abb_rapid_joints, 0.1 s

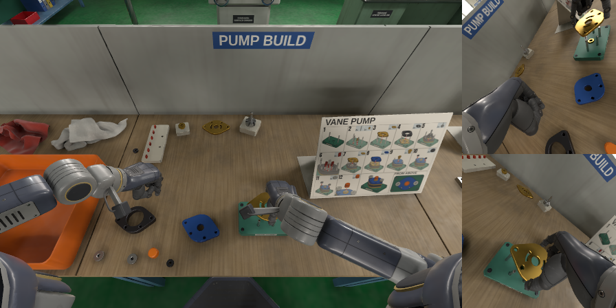R joints 70 41 -122 128 0 -85 67, 355 -115 121, 1 3 -100, 100 -2 1, 58, tips 15 -2 124, 15 96 126, 7 45 62, -10 42 56, -22 41 51. L joints 83 84 -116 120 70 -34 2, 380 222 152, 0 -1 -100, -77 64 0, 0, tips 21 -44 80, 17 -48 125, 6 -44 75, -10 -40 66, -22 -39 60. Torso joints 653. Base. Head 0 53. Camera 107 1 706, 60 0 -80, 0 -100 0
T_ROB_R: MoveAbsJ [69.9,41.0,-122.4,128.0,0.0,-84.6,67.4], vmax, fine, tool0;
T_ROB_R: g_MoveTo 57.8;
T_ROB_R: Set_thumb [15.0,-2.4,124.3];
T_ROB_R: Set_index [14.6,95.5,125.6];
T_ROB_R: Set_middle [6.8,45.2,62.5];
T_ROB_R: Set_ring [-9.7,42.1,56.1];
T_ROB_R: Set_little [-22.0,41.5,50.8];
T_ROB_L: MoveAbsJ [83.3,83.9,-115.8,120.0,69.9,-33.9,2.3], vmax, fine, tool0;
T_ROB_L: g_MoveTo 0.0;
T_ROB_L: Set_thumb [20.9,-44.4,80.5];
T_ROB_L: Set_index [17.5,-48.3,124.7];
T_ROB_L: Set_middle [6.3,-43.7,74.7];
T_ROB_L: Set_ring [-10.1,-40.4,66.0];
T_ROB_L: Set_little [-22.3,-39.1,59.8];
Set_torso [652.9];
Set_base [0.0,0.0,0.0];
Set_head [0.0,53.0];

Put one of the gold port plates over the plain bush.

T_ROB_R: MoveAbsJ [71.5,41.7,-124.2,128.0,-0.2,-82.8,68.3], vmax, fine, tool0;
T_ROB_R: g_MoveTo 42.4;
T_ROB_R: Set_thumb [16.0,26.6,124.0];
T_ROB_R: Set_index [16.7,67.2,126.5];
T_ROB_R: Set_middle [6.7,44.3,63.1];
T_ROB_R: Set_ring [-9.8,42.3,55.9];
T_ROB_R: Set_little [-21.5,41.6,51.5];
T_ROB_L: MoveAbsJ [83.4,83.9,-115.8,120.0,69.9,-33.9,2.3], vmax, fine, tool0;
T_ROB_L: Set_thumb [21.5,-43.9,80.2];
T_ROB_L: Set_index [17.5,-48.3,125.0];
T_ROB_L: Set_middle [6.2,-43.1,74.6];
T_ROB_L: Set_ring [-10.1,-40.4,65.8];
T_ROB_L: Set_little [-22.0,-39.3,60.2];
Set_base [0.0,0.1,0.0];
